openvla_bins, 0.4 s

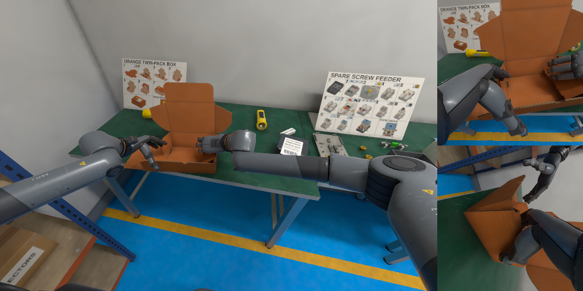R -34 15 715, -6 8 99, -100 -5 -6, 53, tips 17 12 124, 27 82 125, 6 82 125, -16 82 121. L -232 37 645, 53 58 62, 11 68 -73, 96, tips 17 21 117, 30 -110 122, 6 -115 120, -19 -114 117. Base. Head 9 43. Camera 1353, 0 -73 -68

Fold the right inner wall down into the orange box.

128 128 128 128 128 128 135 128 128 128 128 128 128 128 128 128 128 128 128 129 122 122 137 135 137 255 128 136 122 129 120 123 128 120 122 127 120 122 128 128 128 128 128
